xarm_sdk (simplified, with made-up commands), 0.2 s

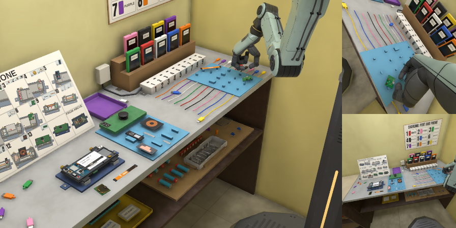R 416 -357 52, -24 -14 -96, 88 39 -28, 5, tips 22 39 129, 24 74 131, 8 52 89, -13 48 79. Camera -282 1248 874, 48 -70 -52, -82 -57 1
arm.set_servo_cartesian([416.2, -356.5, 51.6, -163.9, 1.6, 114.2])
arm.set_gripper_position(33)
arm.move_thumb(22.3, 39.2, 128.9)
arm.move_index(23.7, 73.6, 130.8)
arm.move_middle(7.5, 52.0, 88.8)
arm.move_ring(-13.5, 48.2, 79.4)

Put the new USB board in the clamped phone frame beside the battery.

arm.set_servo_cartesian([414.7, -356.1, 33.8, -164.5, 1.8, 114.2])
arm.set_gripper_position(36)
arm.move_thumb(22.1, 38.8, 128.8)
arm.move_index(23.5, 73.9, 130.7)
arm.move_middle(7.4, 52.2, 89.1)
arm.move_ring(-13.5, 48.0, 79.7)
